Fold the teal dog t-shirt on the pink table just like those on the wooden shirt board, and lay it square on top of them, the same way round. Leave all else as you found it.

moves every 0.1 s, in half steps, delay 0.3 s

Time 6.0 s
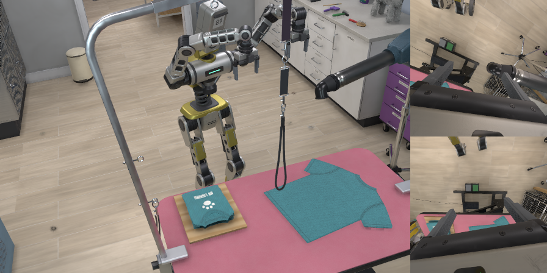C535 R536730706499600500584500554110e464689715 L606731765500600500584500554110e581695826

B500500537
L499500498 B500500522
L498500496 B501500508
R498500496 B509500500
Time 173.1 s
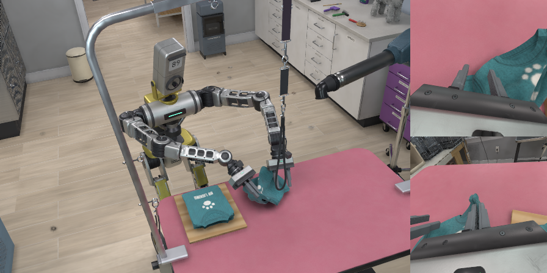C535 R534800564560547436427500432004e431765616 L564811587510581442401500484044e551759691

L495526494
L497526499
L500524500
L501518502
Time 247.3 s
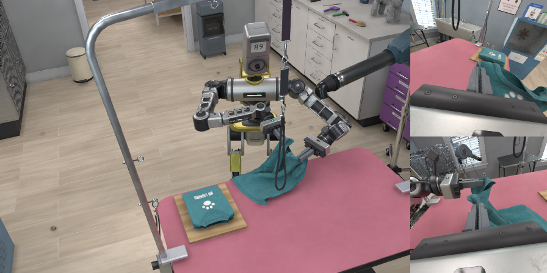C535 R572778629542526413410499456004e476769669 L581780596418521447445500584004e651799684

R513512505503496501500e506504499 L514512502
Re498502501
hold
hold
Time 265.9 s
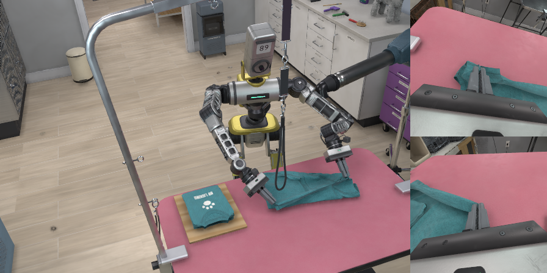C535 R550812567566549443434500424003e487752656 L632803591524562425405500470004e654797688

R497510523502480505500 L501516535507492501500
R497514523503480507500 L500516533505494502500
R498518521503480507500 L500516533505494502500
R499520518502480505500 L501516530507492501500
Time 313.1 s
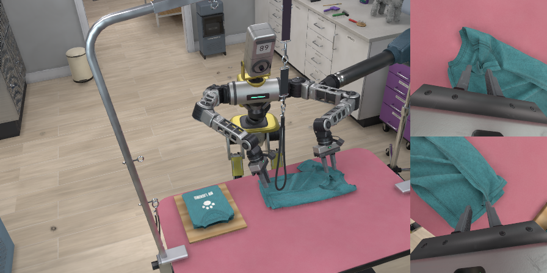C535 R547810594533591475465487407031e478749658 L620808607517591463409500458032e657762682

R493500543511474504500
R493500543512476501500
R497500528507486501500
R500500509503494501500
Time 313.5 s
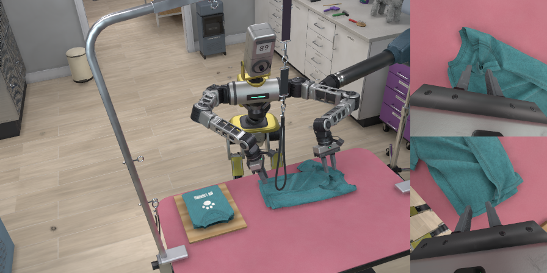C535 R545810602535593489484495401031e476750658 L620808607517591463409500458032e657762682

R500500500
hold
hold
hold
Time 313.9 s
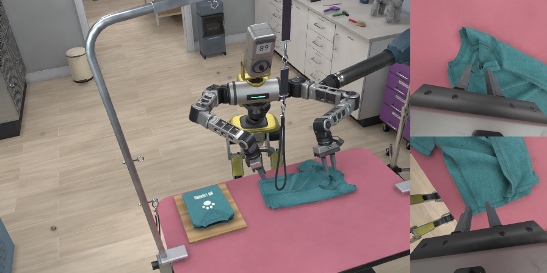C535 R545810607534594498496500400031e474751658 L620808607517591463409500458032e657762682

R501520502500492500500 L500518496500500500503
R502542504500484500500 L501536493
R502550504500480500500 L500544491
R502542504500480500500 L501538493
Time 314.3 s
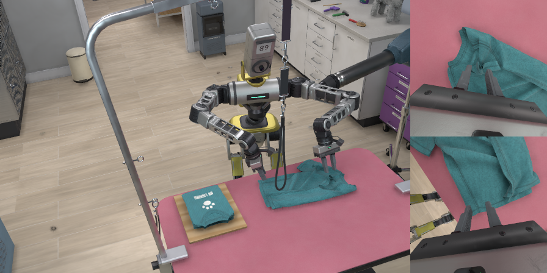C535 R545811607534594499496500400031e474751658 L620808607517591463409500458032e657762682

R502530504500480500500 L500528496
R501520502500482500500 L500518496
R500510500500488500500 L501508497
hold
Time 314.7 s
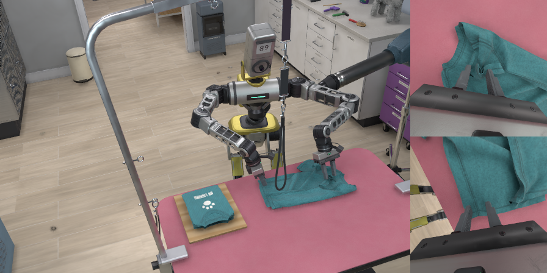C535 R545820608534594504511500401031e475757657 L620817606517591463409500458035e657765681

R500500500500500500497
R500500500500500500490 L500500500500500500490
R498500501500500500490
hold
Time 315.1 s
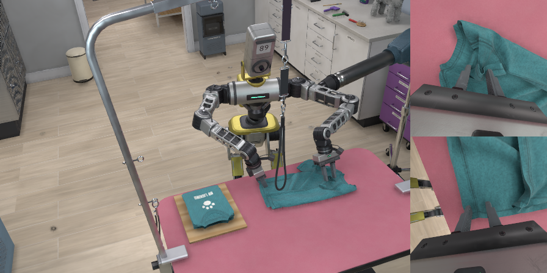C535 R545822608534594506518500402031e477759656 L620818605517591463409500458035e656766681

R500500500500500500503
hold
R500500500500500500490 L500500500500500500490
R500500500500500500490 L500500500500500500490
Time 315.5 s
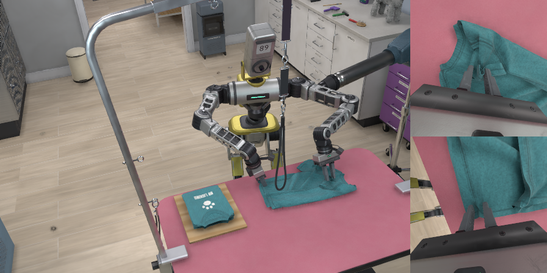C535 R545822609534594506518500402021e477759656 L620818605517591463409500458025e656766681

L500500500500500500503
hold
R500500500500500500495 L500500500500500500491
hold
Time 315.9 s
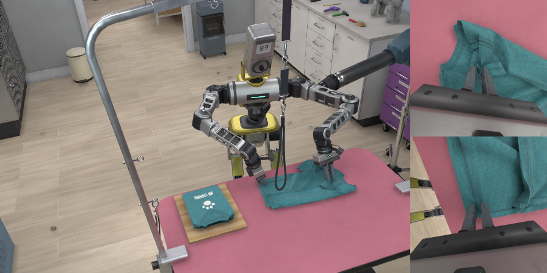C535 R545822608534594506518500402013e477759656 L620818605517591463409500458018e656766681

R499500503
Re502492499
R500500500500500500495 L500500500500500500495
hold
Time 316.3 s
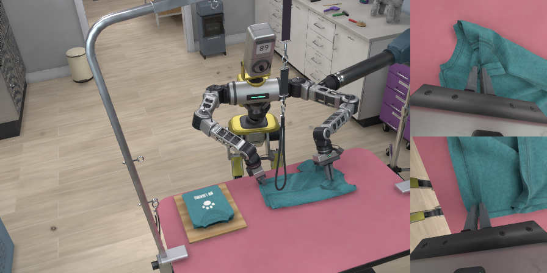C535 R545822609534594506518500402006e477759656 L620818605517591463409500458008e656766681

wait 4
R499498503 L499498503
R498494505 L500492504
R496486511 L500484509
R497478517 L500474515
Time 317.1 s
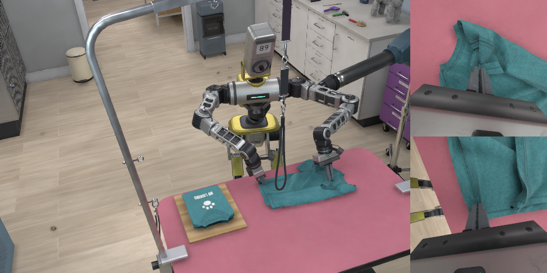C535 R545822609534594506518500402002e477758656 L620818605517591463409500458004e656766681

R499480516 L500476515
R500490509 L499486507
R498498501
hold
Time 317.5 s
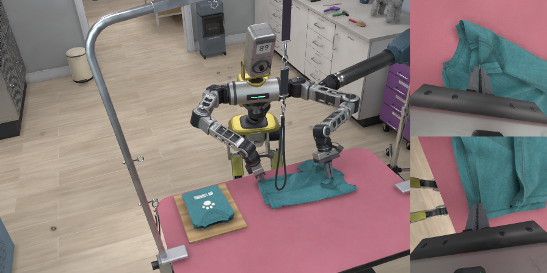C535 R544819611534594506518500402002e475756657 L620815607517591463409500458004e657765682

hold
hold
hold
R500502509 L502484495497500499500
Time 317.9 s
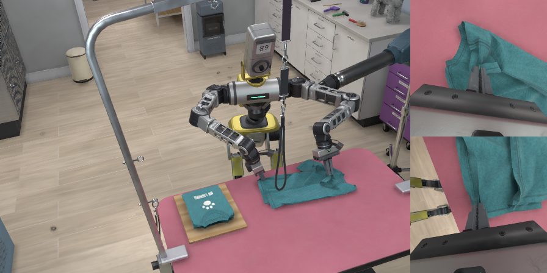C535 R544818612534594506518500402002e474755658 L620813608517591463409500458004e658765683

R499502518 L502468490495500498500
R497502521 L503460483492500497500
R496504520 L503462479491500495500
R496506520 L505466473492500497500
R497504521 L506470471492500497500e490480492
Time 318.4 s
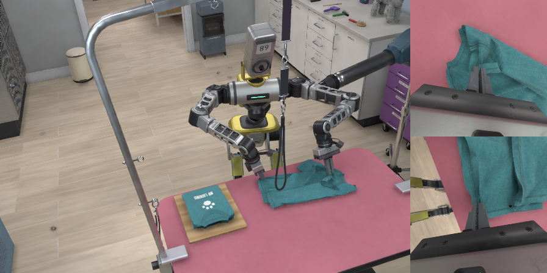C535 R544818614534594506518500402002e472755658 L620810607518591462409500458004e658764682

R497504521 L507472468492500497500e490484492
R497504521 L508474465492500497500
R498504521 L511476457494500496500
R498504519 L513478452494500496500
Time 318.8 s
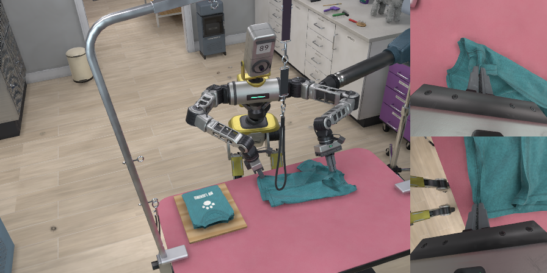C535 R543819618534594506518500402002e469754659 L621803602520588456409500458004e656760681

R498504519 L513480446492500497500
R498504519 L514484445492500497500
R499502512 L510490465495500498500
hold
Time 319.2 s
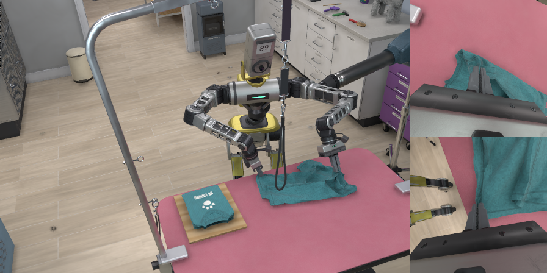C535 R543820622534594506518500402002e467754660 L623798593522585452409500458004e652759678

hold
hold
hold
hold
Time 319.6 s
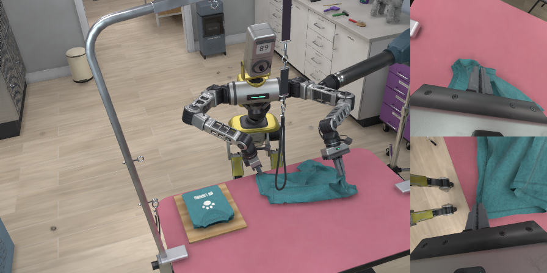C535 R542820625534594506518500402002e465753661 L625795585523583449409500458004e649758675

R501500502
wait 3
L495506518497502497500
L490514535494502496500
L487520543492502497500
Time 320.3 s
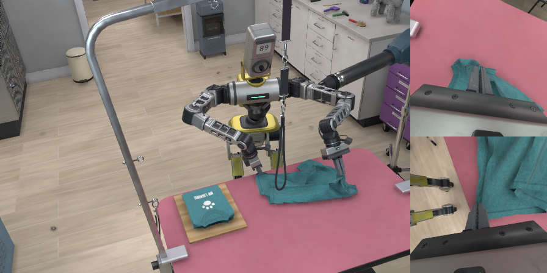C535 R543820625534594506518500402002e465753661 L625795585523583449409500458004e649758675

L488522541492504497500
L489524538492504497500
L488526536492502497500
L488530536492502497500
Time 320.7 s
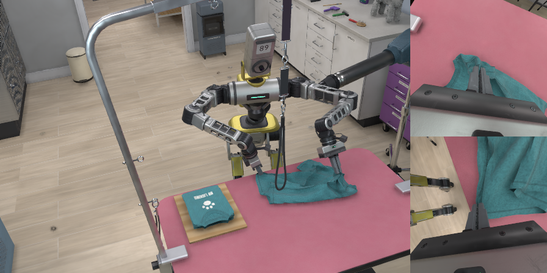C535 R543820625534594506518500402002e465753661 L623798592524580445408500460004e653760679

L488534536492504497500
L491538533492504497500
L489540529492504497500e509512511
L491538524494502496500
